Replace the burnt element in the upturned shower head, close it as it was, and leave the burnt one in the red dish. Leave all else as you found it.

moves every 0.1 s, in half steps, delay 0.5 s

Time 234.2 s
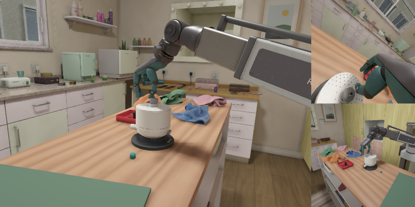C512 R490533428499600500419500559034t515523622i523573623m507572622r492531578l482532570e532489398

R489504487t507496501
R490502497t506499500
Rt505502500
R497500501t502504500
Rt501506500
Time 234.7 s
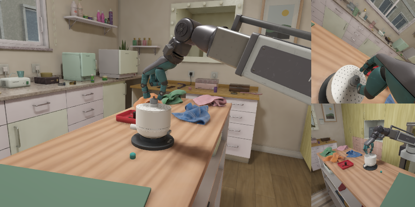C512 R496532422499600500419499559035t511522622i523572623m507572622r492531578l482532570e538490392

R498502499t499502499i500499500m500499500
R506506494t498505499
R510512490t498507498i500498500m499498500r500499497l501500498
R509510491t499507499i500498500r500499496l502499496
R504504497t500505499i500498500m500498500r500499496
Rt500499501i500499500m500500501r500501502l500501503
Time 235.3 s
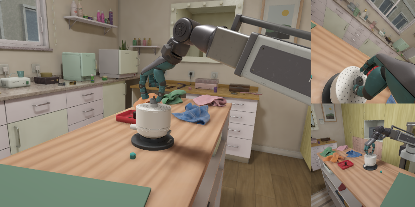C512 R495533420499600500419499559040t517518623i523573623m507572622r492531578l482532570e537490390

Rt499501501i500496500m500497501
Rt499503501i500496500m500496500
Rt500505500
Rt500503499i500499500
Rt501505498i500498499m500497499r500499497l501499498
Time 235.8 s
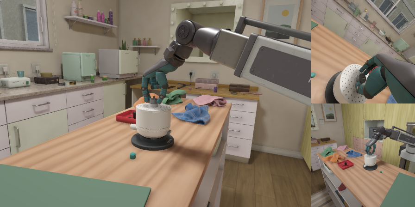C512 R497534418499600500419499559030t516525621i523570623m506570622r492530575l483531567e539491388

Rr500499496l501499496
R499500502500506500500i500498500m500497499
R499500502500538500500r500499496l501499496
R497500501500572500500r500499496l501500497
R497500501500590500500r500499496l501500497
R497500501500594500500m500497499r500499496
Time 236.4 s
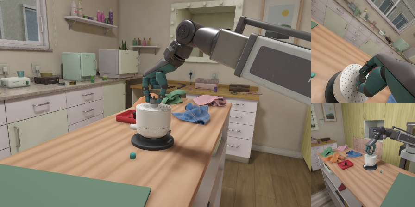C512 R497534418499600500419499559024t515527622i523566623m506567623r492531578l482532570e539491389

R496500503500594500500
R496500503500594500500
R499500502498596499500
R499500502498596499500t501503500
R497500501498594499500t500501500m500499500
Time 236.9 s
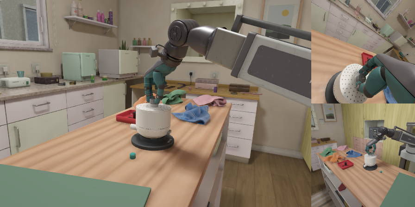C512 R497534418499600500450500587023t515528621i524565623m506566623r492530572l483531564e533491382

R497500501499588497500t500499500i500501500m500501500r500500501
R497500501499558497500r500500501
Rt500498500i500501500r500501500
Rt500498500i500501500m500500499r500500499
Rt500496500i500503500m500502500r500500499
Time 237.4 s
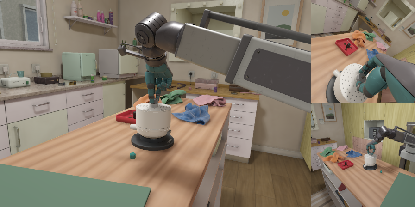C512 R497534419499600500531501595023t515528621i524565623m506567623r492529570l483531563e513490379

R499500502500500500500i500505500m500504500
Rt500498500i500503500m500503500
R499500502500492500500i500504500r500500503l500500502
R500500500500454500500r499501503l499501504
R502500501500412500500t501499501
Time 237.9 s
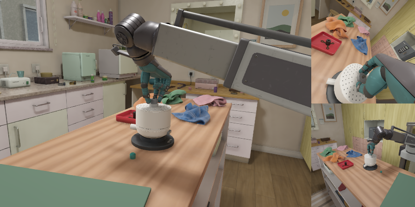C512 R497534419500600500567500574026t514526621i524566623m506569623r492530571l483531563e502490383

R503500499500390500500r499501503l500501504
R502500501500384500500r500501503
R502500501502382501500
R500500500502382501500r500500502l500501502
R500500500502384501500r500500501l500501502
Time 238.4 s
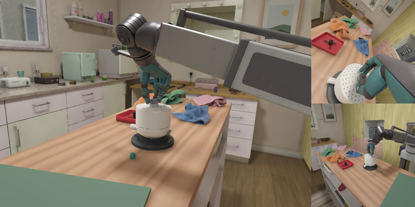C512 R496535419500600500558500582033t514524621i524572623m507572623r492530573l482531565e505490382

R502500501502384501500
R502500501501382503500
R501500503499382502500t500502500i500498500m500499500l500500501
R500500504499384502500t500504499r500500499
R500498504499390502500t500506499i500497500m500497500r500499496l501499498
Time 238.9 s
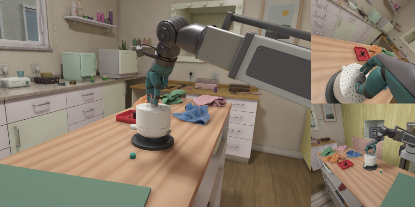C512 R497535418501600499461501592035t515523622i524573623m507572623r491531577l482532568e530491380

R499498502499428502500t500501500i500499500m499500500r500500499l500500501
Rm500499500
Rr500500501
Rt500501500i500498500m500499500r500500501
Rt500504500i500495500m500496500
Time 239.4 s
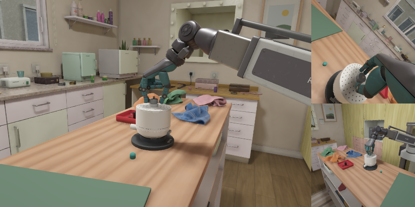C512 R497535418501600501401500513032t515524622i524571623m507572623r491531578l482533570e541491400

Rt500504499i500497500m500499500r500500499l501500500
Rt500506498i500497499m500497499r500499496l501499497
R499500502500498500500t500506498i500497499m500498499l502499496
Rt500505499i500498500r500499496
R497500501500508500500r500499496l501500497
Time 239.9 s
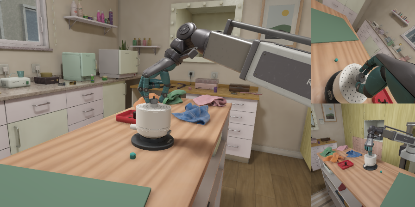C512 R497534419499600500402499482029t515526622i524569623m506570623r491531578l481532570e540490408

R497500501498546499500m500499500r500499496l501500497
R498502499498588499500r500499496
R498500499500612500500t501505499r500500497
R496500500502618501500t502506499i499498499m500498500r500500497l501500499
R496500500502618501500i499497499
R497500501502616501500r500500497
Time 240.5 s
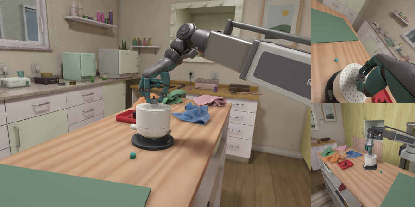C512 R497534419499600500401499483023t515528622i524566623m506567622r492530574l483531566e540490408

R496500503502616501500
R496500503502618501500t503505499
R496498503500618500500
R496498503501618498500t502504499i500498500r500500499
R495500504501618498500t500501500i500499500m500499500
